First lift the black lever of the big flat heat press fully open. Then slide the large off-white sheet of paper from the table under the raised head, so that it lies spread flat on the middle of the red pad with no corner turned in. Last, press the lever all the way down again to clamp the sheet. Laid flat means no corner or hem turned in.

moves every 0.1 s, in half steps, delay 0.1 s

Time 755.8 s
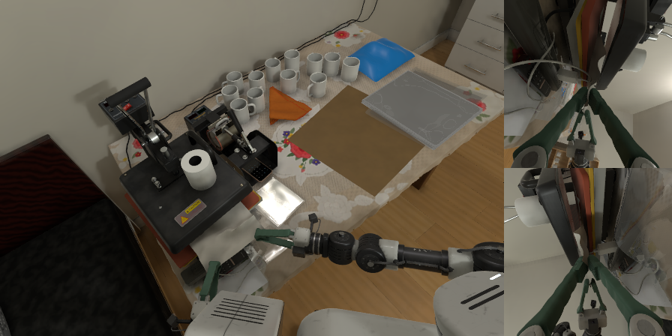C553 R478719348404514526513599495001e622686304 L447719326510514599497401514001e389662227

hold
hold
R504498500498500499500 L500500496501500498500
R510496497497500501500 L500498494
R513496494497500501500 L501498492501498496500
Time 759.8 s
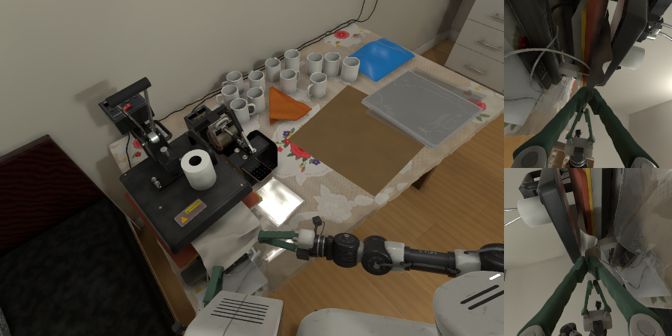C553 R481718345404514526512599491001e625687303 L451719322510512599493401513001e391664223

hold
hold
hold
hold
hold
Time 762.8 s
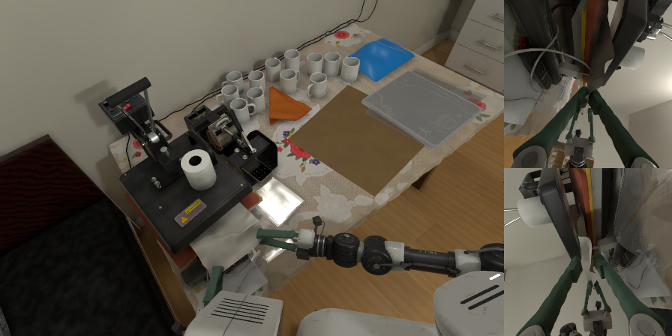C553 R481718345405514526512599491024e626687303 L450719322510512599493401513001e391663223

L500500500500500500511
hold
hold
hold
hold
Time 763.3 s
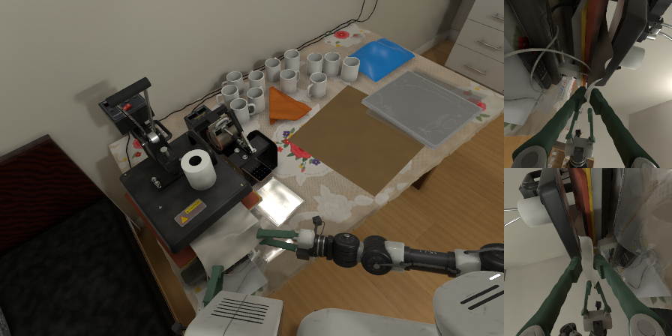C553 R481718345405514526512599491024e626687303 L450719322510512599493401513012e391663223

hold
L501500498500500500512
hold
L500500500
hold
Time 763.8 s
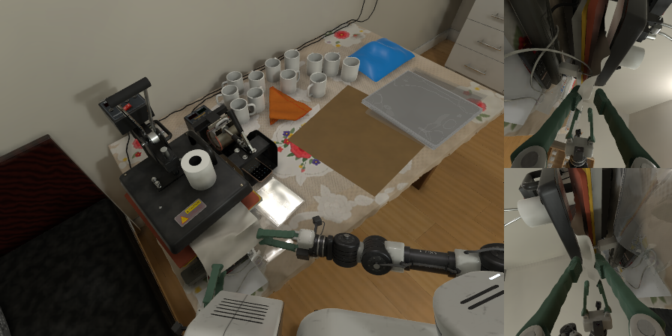C553 R481718345405514526512599491024e626687303 L451719322510512599493401513024e391663223

hold
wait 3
R489500511500500500505 L489500511500500500505
R481500523500500500510 L480500520500500500509
R476498529 L475500527
R478500530500500500508 L475500527
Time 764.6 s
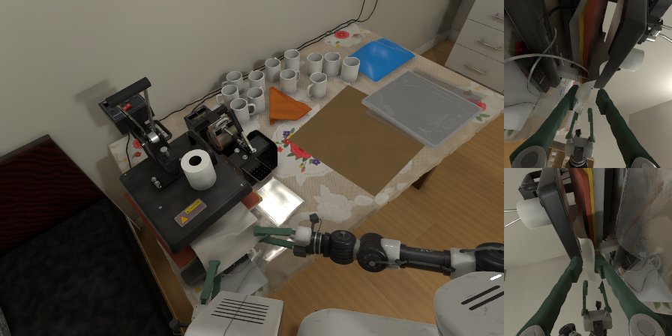C553 R477718349404514526512599491033e621686304 L447719326510512599493401513033e389662226

R476500529 L477498526498500499500
R479500528498500499496 L478498524498500499497e487486534
R479500528 L477500526498498499500
R479502528499502497500 L479500526
R487502518 L487500517498500499500
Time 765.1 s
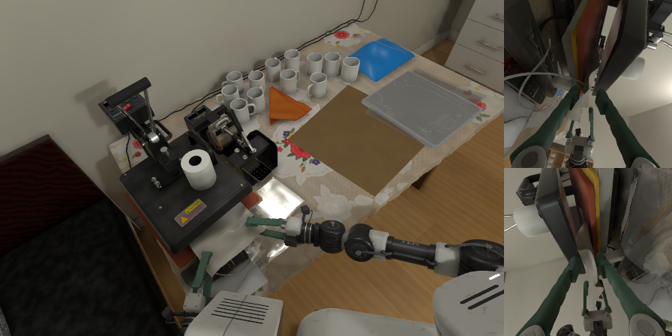C553 R471718357404514526512599490030e612684305 L441718333510513599493401514030e386658234

hold
R502500501500500500500
hold
R500500500
hold
hold
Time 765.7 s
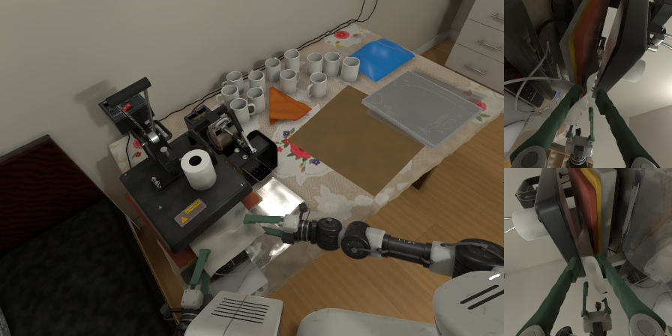C553 R471718358405515526512599490030e611684305 L441718333510514599492401515030e385657235

hold
R500506500499500497479 L498506499498500499479
R498512499500500496470 L496512499496500500470
R498510499500500496500 L496510499496500500500
hold
hold
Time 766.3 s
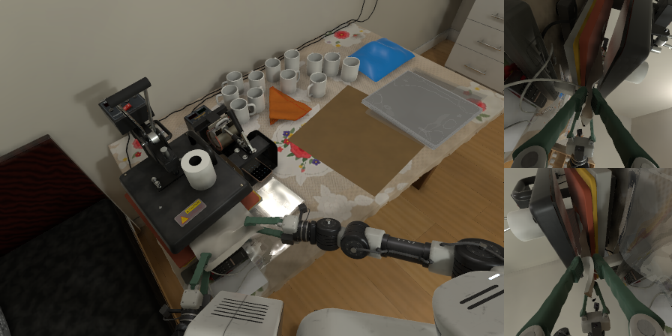C553 R471720358405517526515598490012e611683305 L440720333510516598492402517001e385657235

hold
hold
hold
L501500498
hold
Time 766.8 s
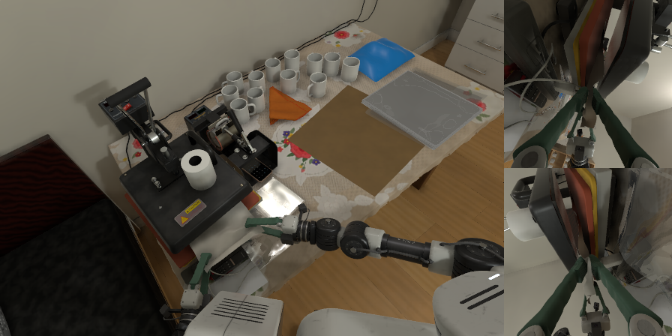C553 R471720357405517526515598490001e611683305 L440720333510516598492402517001e385657236

hold
hold
R499500502 L497500501
R493500506500498500500 L493500506
R489498513498498499500 L488500510498498499500
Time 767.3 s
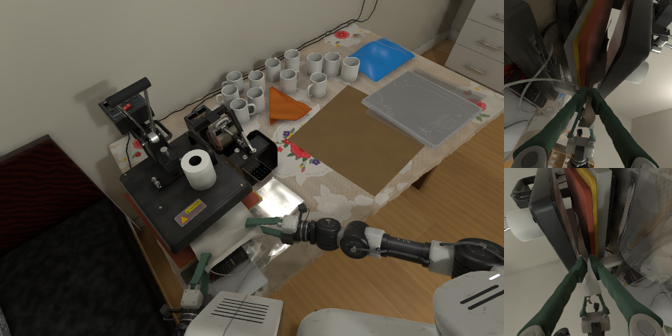C553 R470720358405517526515598490001e610683306 L440720334510516598493402517001e385657236

R485498518498498499500 L484500513498496499500
R485500518499498497500 L484500513
R485502518499498497500 L485500511498498499500
R485500518498498499500 L485500511498496499500
R485500518498498499500 L484500513498496499500
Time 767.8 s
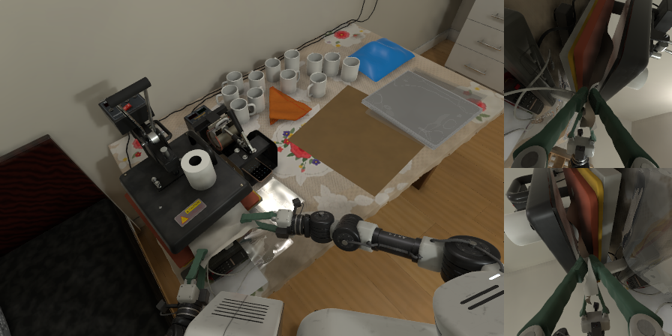C553 R466720362404518523516598489001e602680306 L436720337508518598491402518001e384655239

R485500518498498499500 L484500513498496499500
R484500520498498499500 L485500511
R485500518499498497500 L487502512498498499500
R493500512499500497500 L491500507
hold
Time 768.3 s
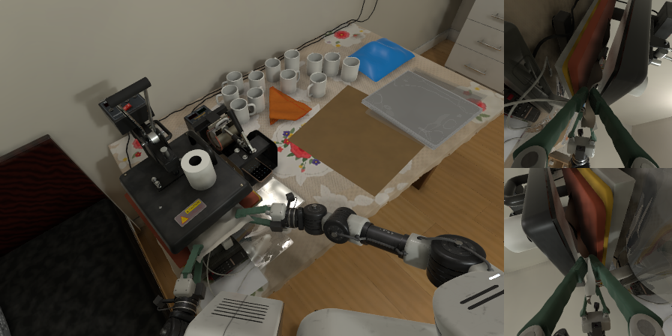C553 R462720367404520521517598488001e594677306 L433720341506519598490402519001e383653242

L499500497500498500500
R502500501
hold
hold
hold
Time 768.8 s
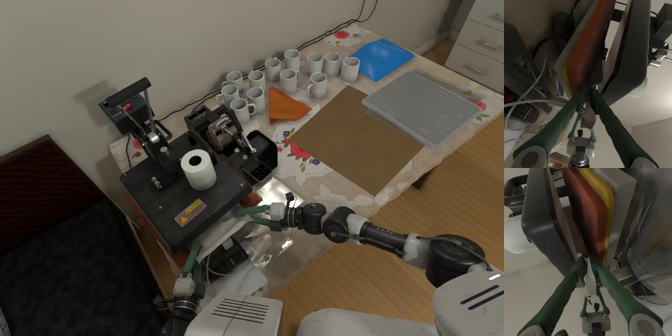C553 R462720366404520521517598488001e594677306 L433720341505519598490402519001e383654242

L500500500
L500500500500500500512
hold
hold
hold
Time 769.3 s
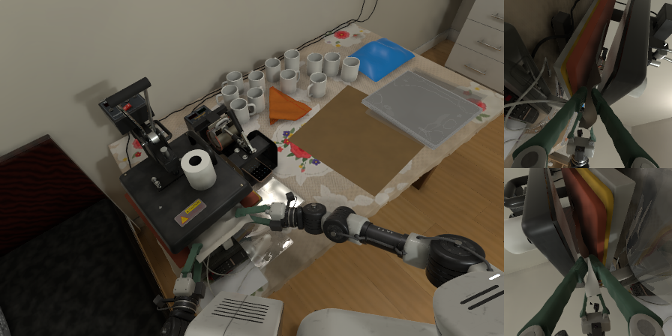C553 R462720367404520521517598488001e594677306 L432719341505518598490402518012e383653242

L501508496498500499514
L513504483501500498500
L525506467503500499511
L538508450502502501500
L540510447500500500500
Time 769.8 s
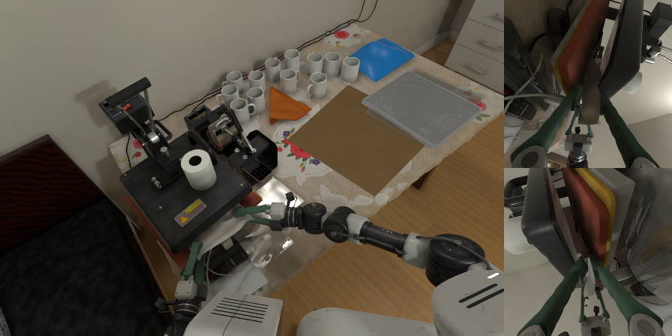C553 R462720367404520521517598488001e594677306 L436717336505515599491402515026e385657236

L528510461498500499500
hold
L505512493496502499500
L502512494
hold
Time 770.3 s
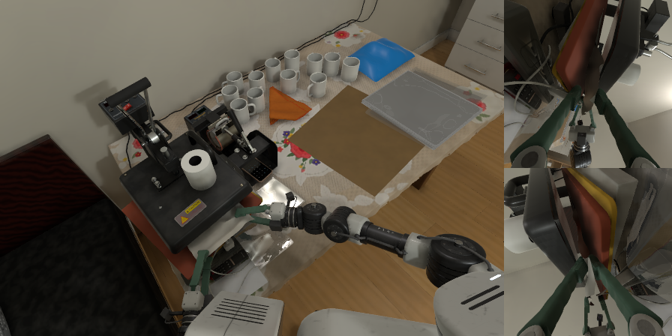C553 R462719366404520521517598488001e594677306 L439717332504514599491401514026e387660231

hold
hold
hold
hold
hold
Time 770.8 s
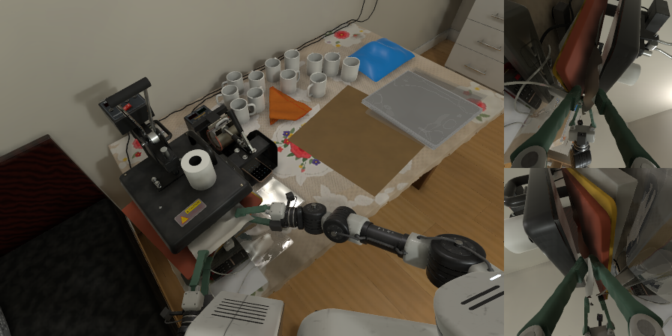C553 R462719366404520521517598488001e594677306 L439717332505513599491401514026e387659231

hold
hold
hold
hold
hold
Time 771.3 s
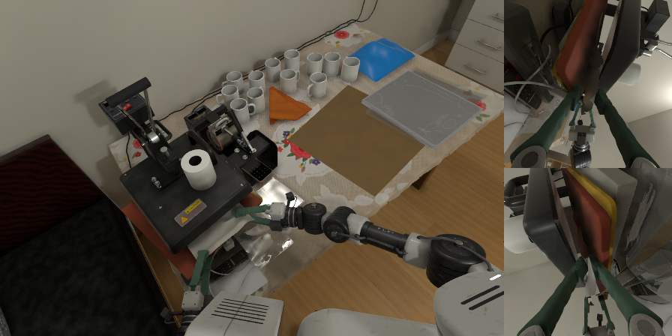C553 R462719366404520521517598488001e594677306 L439717332505513599491401514026e387659231

hold
hold
hold
hold
hold
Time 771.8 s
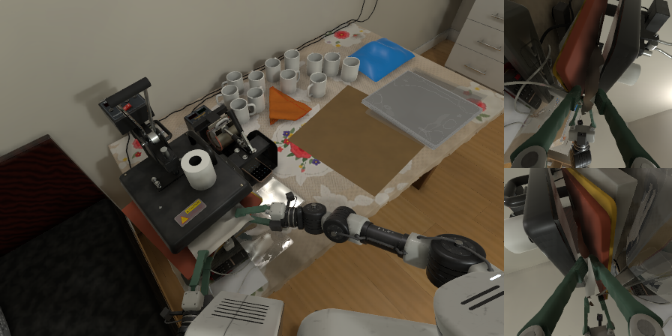C553 R462719366404520521517598488001e594677306 L439717332505514599491401514026e387659231

hold
hold
hold
hold
hold
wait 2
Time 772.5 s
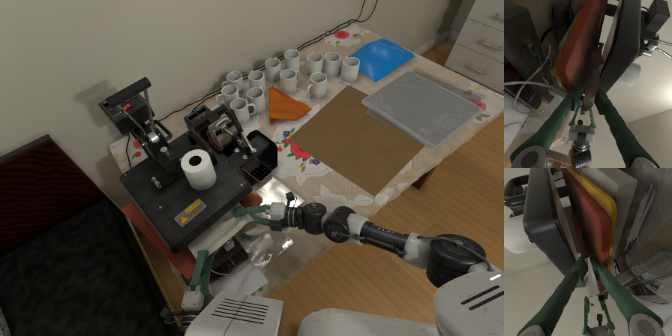C553 R462719366404520521517598488001e594677306 L439717332505514599491401514026e387659231

hold
hold
hold
hold
L501508496496500499483
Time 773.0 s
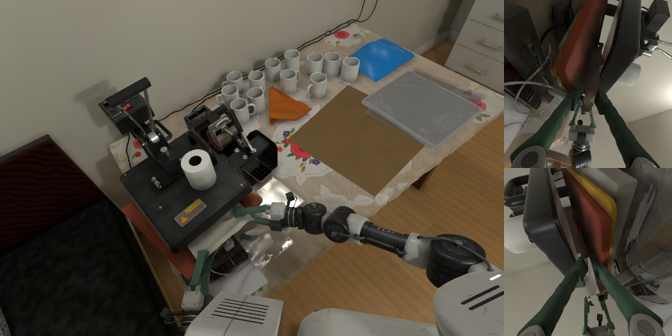C553 R462719366404520521517598488001e594677306 L439717332505514599491401514026e387659231

L499504497496500499474
hold
hold
hold
hold
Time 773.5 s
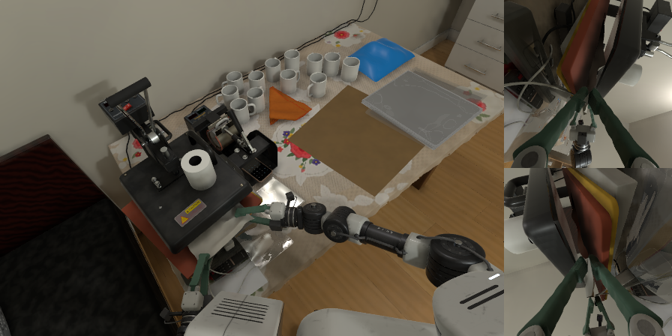C553 R462719367404520521517598488001e594677306 L439718332505515599491402515001e387659232

hold
hold
hold
hold
hold
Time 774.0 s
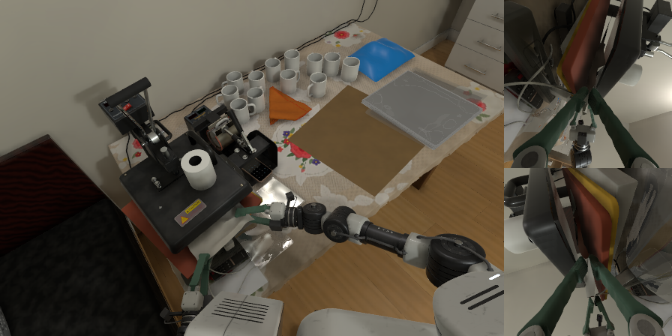C553 R462719367404520521518598488001e594677306 L439718332505515599491402515001e386659232

hold
R503494497499500502500
R507486492501500503512
R507482492
R505488491501500503520
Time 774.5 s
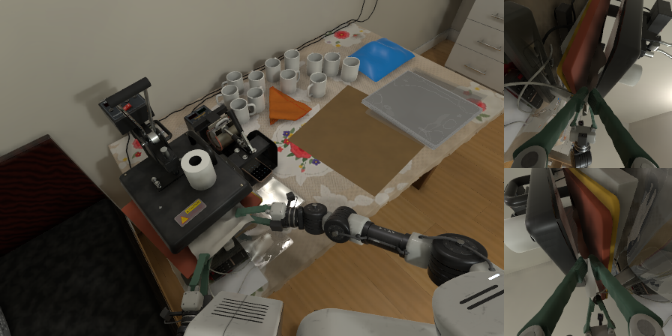C553 R463718366404519522517598488002e597677307 L439718332505515599491402515001e386658232

R513494482501500503500
R522496470500502504509
R531498463e556516500
R530502460e554512499
R521504474
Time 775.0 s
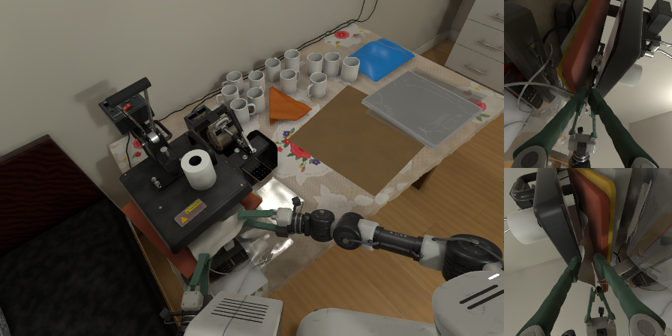C553 R468716359404517523514598489026e609681307 L439718332505515599491402515001e387658232

hold
R498500499
R498500499
hold
hold
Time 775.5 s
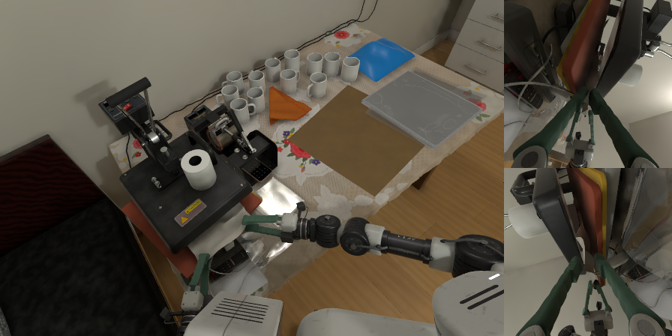C553 R470717357404516523514598489026e611681307 L439718332505515599491402515001e387659232

hold
hold
hold
hold
hold
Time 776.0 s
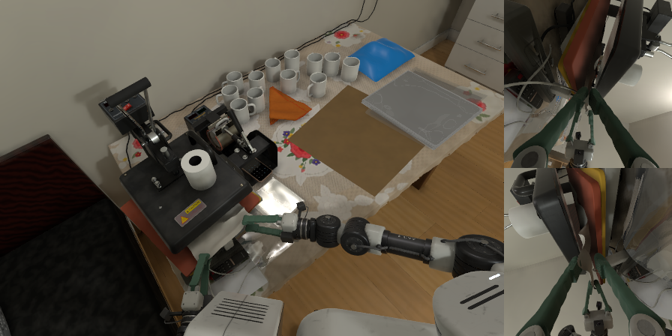C553 R470717356404516523514598489026e611681307 L439718332505515599491402515001e387659232

hold
L500500500
hold
hold
hold
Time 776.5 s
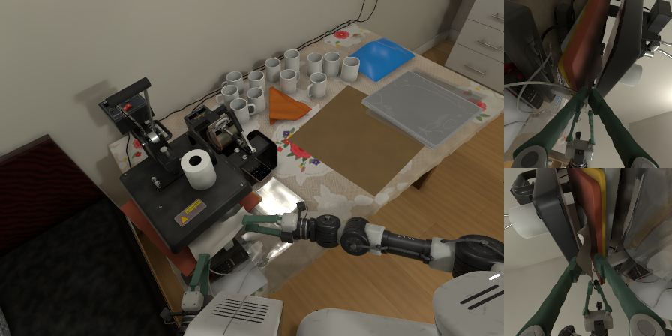C553 R470717356404516523514598489026e611681307 L439718332505515599491402515001e387659231

hold
hold
hold
hold
hold
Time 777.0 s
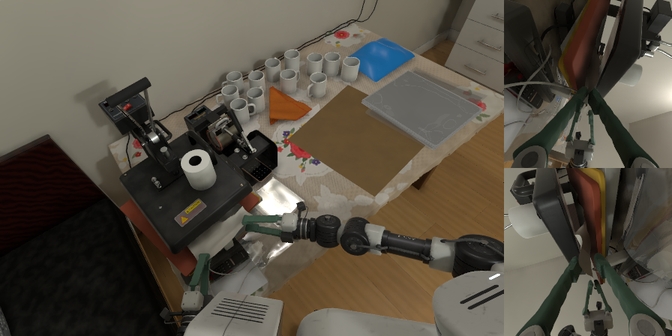C553 R470717357404516523514598489026e611681307 L439718332505515599491402515001e387659232

hold
L500500500500502500500
hold
hold
hold
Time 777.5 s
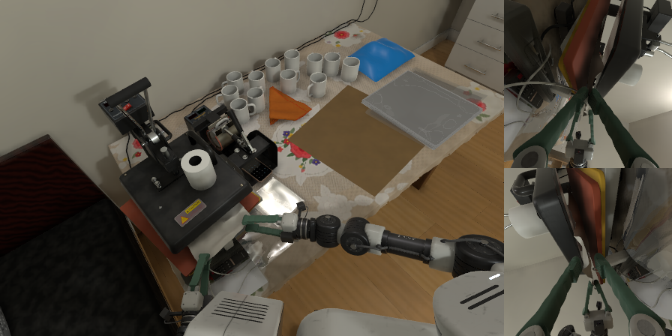C553 R470717357404516523514598489026e611681307 L439718332505515599491402515001e386658232

hold
hold
hold
hold
hold
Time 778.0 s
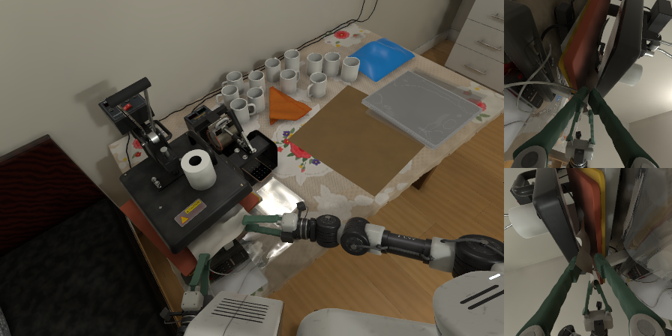C553 R470717356404516523514598489026e611681307 L439718332505515599491402515001e386658232

R503502497503510499492
R507504494503518499474
R505504493
hold
R499500502500502500500
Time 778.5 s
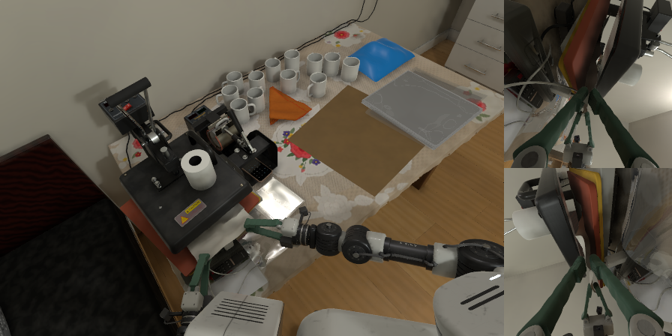C553 R471717356406517530514598489002e612684305 L439718332505515599491402515001e386658232

hold
hold
hold
hold
hold
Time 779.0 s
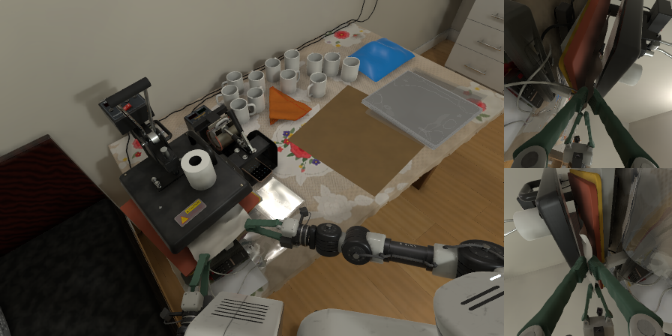C553 R471717355406517531514598489001e612684305 L439718332505515599491402515001e386658232

hold
hold
hold
hold
R493506508500498500500 L493504506498498499500
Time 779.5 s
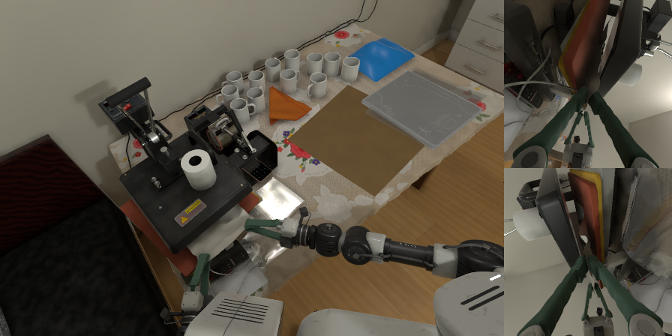C553 R471717356406517531514598489001e612684305 L439718332505515599491402515001e386658232

R485508516498496499500 L485504511498496499500
R482508519498494499500 L484504513498496499500
R482508519498494499500 L487504512498496499500
R485506518498496499500 L488504510498494499500
R485502518498498499500 L487500512e501504509
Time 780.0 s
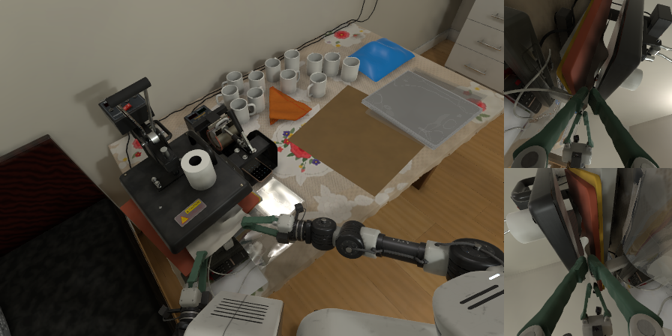C553 R466719359405517526514598488001e605682305 L436719335502517599490402517001e386659233

R484500520498498499500 L486498514499494502500e498502512
R483500521500496500500 L487502512
R484498520500496500500 L489500511500496500500
R487498518 L490500509500496500500
R487498518500498500500 L490498509499496502500
